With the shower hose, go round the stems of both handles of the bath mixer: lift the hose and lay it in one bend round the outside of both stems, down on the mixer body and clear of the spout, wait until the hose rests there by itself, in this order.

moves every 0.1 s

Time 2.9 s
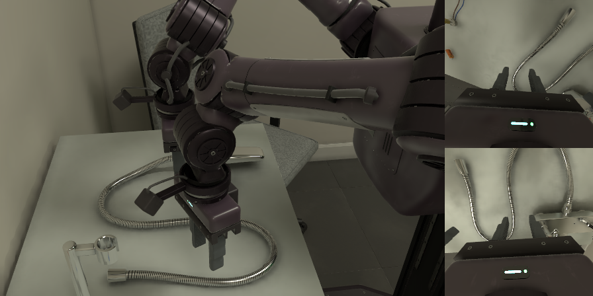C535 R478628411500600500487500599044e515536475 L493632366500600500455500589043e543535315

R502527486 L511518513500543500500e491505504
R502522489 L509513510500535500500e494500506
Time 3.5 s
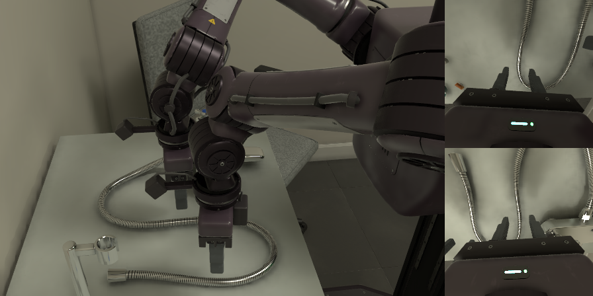C535 R479638406500600500487500599044e509544471 L497638370500600500503500600043e541536317

hold
hold
R501500500
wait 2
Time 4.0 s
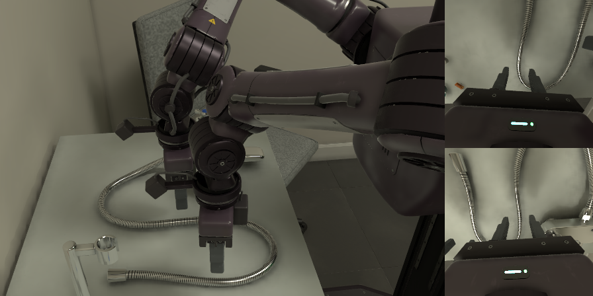C535 R479638406500600500487500599044e509544471 L497638370500600500503500600043e541536317

R501499501
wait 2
R501501501500500500497 L502500500500500500497
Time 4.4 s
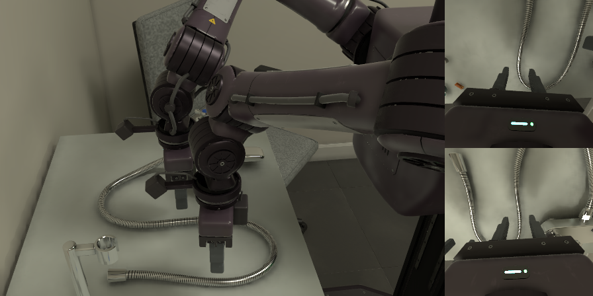C535 R479638406500600500487500599044e509544471 L497638370500600500503500600043e541536317

R501507500 L502506500
R501514500 L501514500
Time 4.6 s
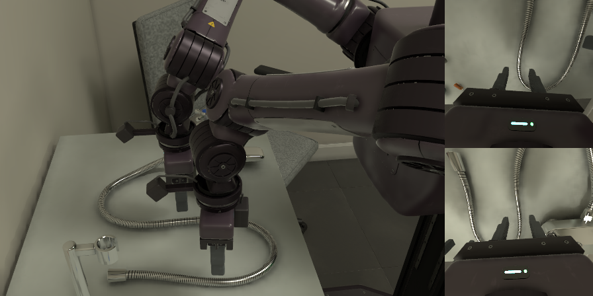C535 R479640406500600500487500599043e509544471 L497640370500600500503500600043e540536317

R501521500500499500500e491516497 L500521500e487515499
R501525501500499500493e489522498 L500525500500499501500e485521496
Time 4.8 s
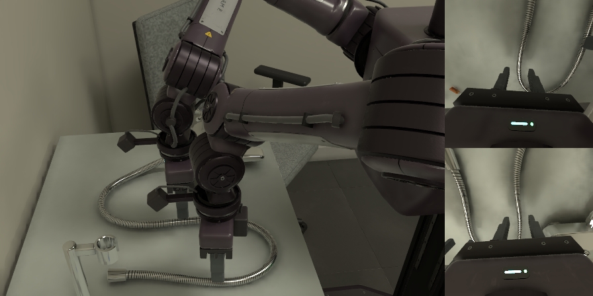C535 R479645406500600500487500599035e507547470 L497645370500600500502500600040e538539317

R500523501e491519498 L501523500500499501494e487519498
R501518500 L501518500500500500492
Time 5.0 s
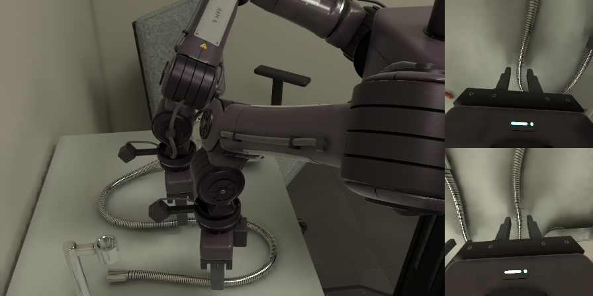C535 R479649406501600500487500599034e505552470 L497649370500600500502500600034e535543316

R502515500 L501515501
R502513501e495513498 L501513501e492512500
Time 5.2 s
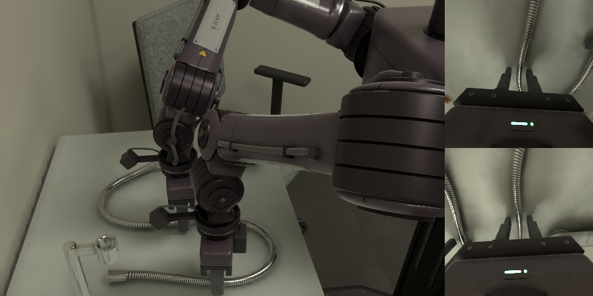C535 R479654406500600500487500599034e504554470 L497654370500600500502500600032e534545316

R501507501e496511499 L501507501e495510498
L501502500
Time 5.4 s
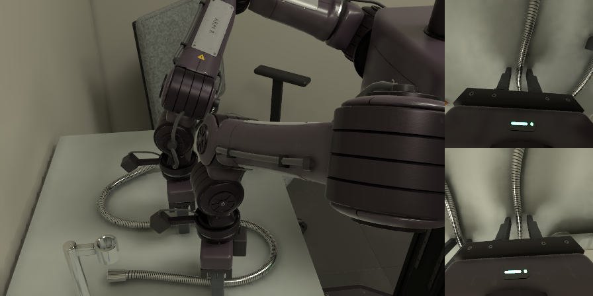C535 R479655406500600500486500599034e504556470 L497655370500600500502500600032e533547316

hold
R501500501500500500466 L501499500500500500468
hold
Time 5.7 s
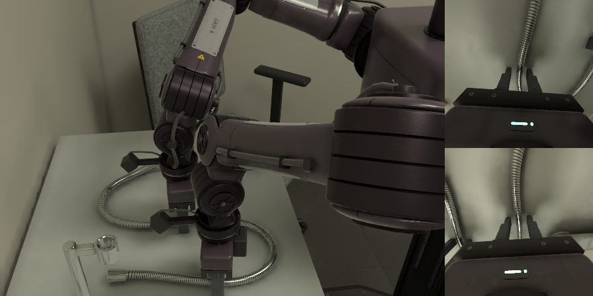C535 R479655406500600500486500599034e504556470 L497655370500600500502500600032e533548316

hold
hold
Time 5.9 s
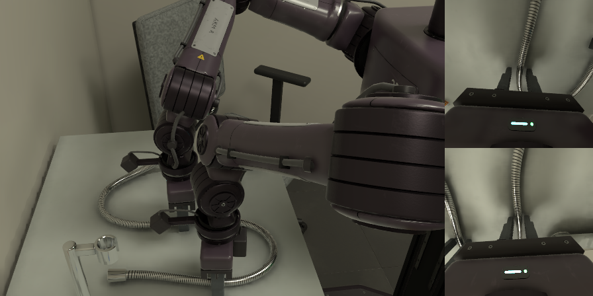C535 R479655406500600500486500599016e504556470 L497655370500600500502500600023e533548315

hold
hold
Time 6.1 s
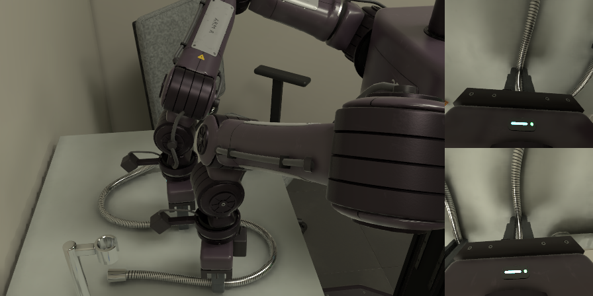C535 R479655406500600500486500599012e504556470 L497655370500600500502500600012e533548315

hold
hold
hold
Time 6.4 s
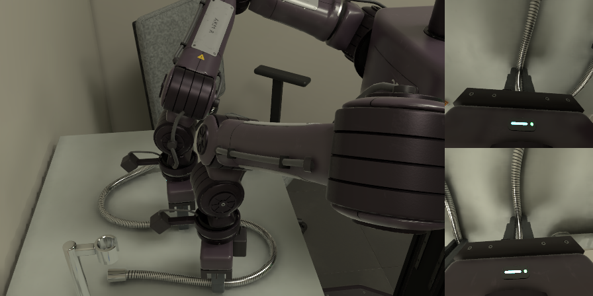C535 R479655406500600500486500599012e504556470 L497655370500600500502500600012e533548315

hold
R501491501 L501490501499499501500
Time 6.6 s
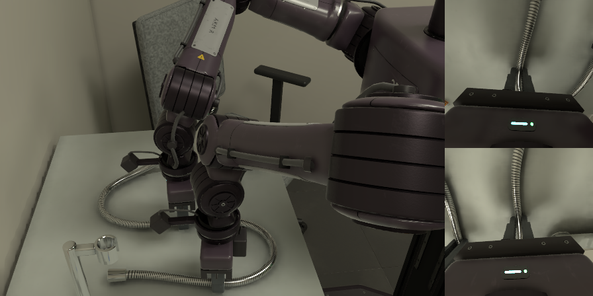C535 R479654406500600500487500599012e504556470 L497654370500600500502500600012e533548315

R501480501500501501500 L501480501
R501468502 L501468502500498500500
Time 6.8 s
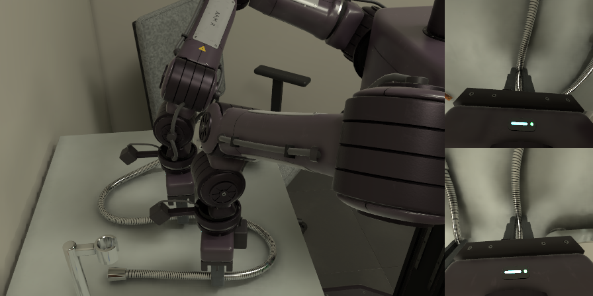C535 R479649406500600500487500599012e504554471 L497649370500600500501500600012e534546315

R502459505500501500500 L501459503500497500500
R502454510500502500500e512477509 L501454507500497500500
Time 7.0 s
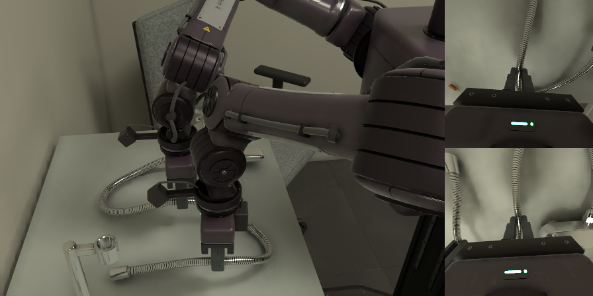C535 R479642407500600500488500599012e506550474 L497642370499600500499500600012e537542314

R502453516500502500500e515474512 L501454510499496500500
R503457524500502500500e519472517 L500457515499496500500
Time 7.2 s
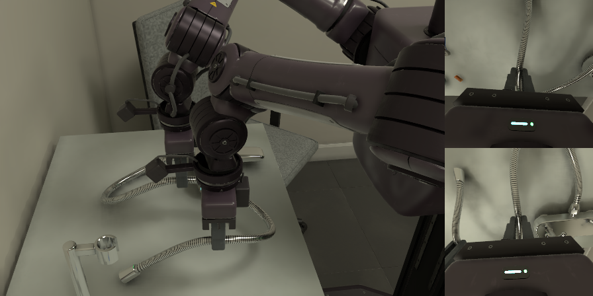C535 R479632410499600500489500599012e510544477 L497632372499600500496500600012e540538316

R503462533500503500500e521476523 L499462520500496500500
R503471541501503500500e522481528 L498472524500495500500
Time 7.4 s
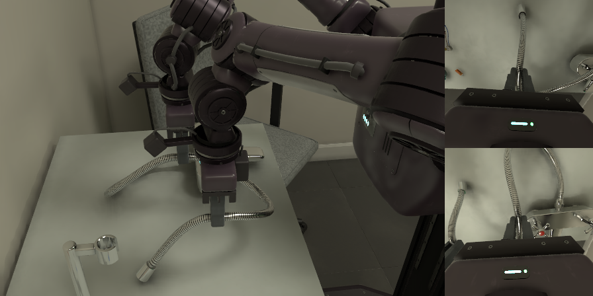C535 R480622420499600500492500600012e515538483 L496621378499600500492500600012e541534319

R503480546501503500500e523485531 L498481527500495500500
R504486548500503500500e522492534 L498486528500495500500
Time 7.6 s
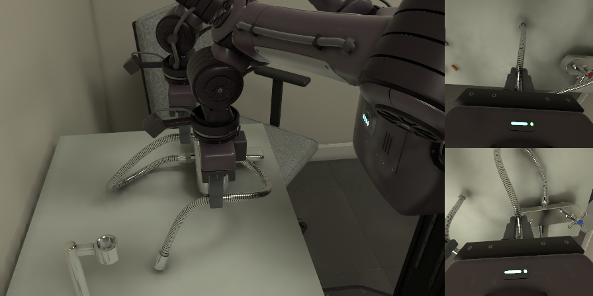C535 R480619428499600500494500600012e520535490 L496619382499600499489501599012e540532323

R504490549500503500500e520499535 L498490528500495500500
R504493550500503500500e519504533 L498493529500495500500
